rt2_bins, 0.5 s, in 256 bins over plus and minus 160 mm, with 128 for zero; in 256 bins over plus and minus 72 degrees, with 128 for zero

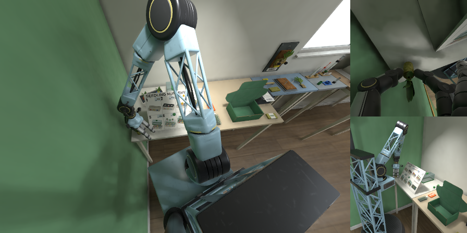R 502 225 60, -4 4 -100, -73 -68 0, 22, tips 0 -23 175, 30 112 167, 0 22 177, -30 111 167. Base. Camera 4 171 843, 51 -26 -82, -46 -89 0

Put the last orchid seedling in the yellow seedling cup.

0 135 122 203 128 128 124 243 128 128 128 128 120 133 128 128 128 128 120 133 128 128 128
